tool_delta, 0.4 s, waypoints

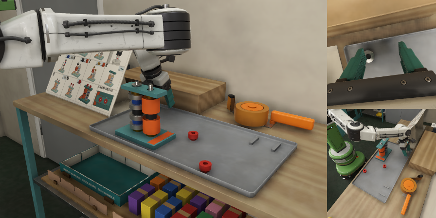R -4 388 1066, 26 92 30, 76 0 -65, 66. Camera 432, 0 37 93, 100 0 0

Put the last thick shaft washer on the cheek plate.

R506465477501453499475
